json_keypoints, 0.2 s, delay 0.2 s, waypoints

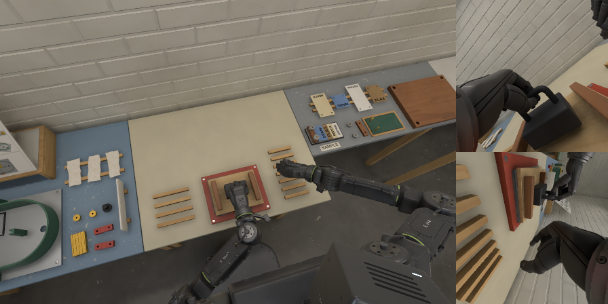R 464 -209 927, 79 0 -61, 0 100 0, 22, tips 12 16 104, 13 63 105, 6 37 62, -8 34 55, -18 32 50. L 425 1 927, 66 0 -75, -75 0 -66, 0, tips 13 -39 102, 19 -40 104, 4 -32 100, -8 -36 47, -18 -35 43. Base. Camera 192 146 1830, 38 -15 -91, -26 -96 5
{"right": {"points": [369.1, -208.2, 999.9, 464.4, -229.5, 927.0, 464.5, -187.6, 927.0], "thumb": [12.3, 15.5, 104.2], "index": [12.7, 63.0, 105.1], "middle": [5.7, 37.0, 62.0], "ring": [-8.3, 34.3, 55.2], "little": [-18.1, 32.5, 50.0]}, "left": {"points": [345.5, 2.1, 1016.9, 417.3, 1.5, 920.2, 432.3, 1.5, 933.4], "thumb": [13.1, -38.8, 101.8], "index": [19.2, -39.9, 103.7], "middle": [4.1, -32.0, 99.6], "ring": [-8.5, -36.2, 47.3], "little": [-18.2, -35.4, 43.0]}, "base": [0.0, 0.0, 0.000]}

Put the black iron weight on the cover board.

{"right": {"points": [368.3, -208.9, 1000.1, 463.6, -230.5, 927.3, 463.6, -187.6, 927.3], "thumb": [12.5, 15.9, 104.2], "index": [12.5, 63.1, 105.0], "middle": [5.7, 36.9, 61.6], "little": [-17.9, 32.5, 50.1]}, "left": {"points": [344.3, 1.7, 1013.3, 416.2, 1.5, 916.8, 431.2, 1.4, 930.0], "thumb": [19.2, -66.9, 83.8], "index": [12.3, -15.0, 85.8], "middle": [3.1, -27.2, 96.4], "ring": [-8.9, -35.7, 46.8], "little": [-18.0, -35.4, 43.0]}, "base": [0.7, 0.3, 0.000]}
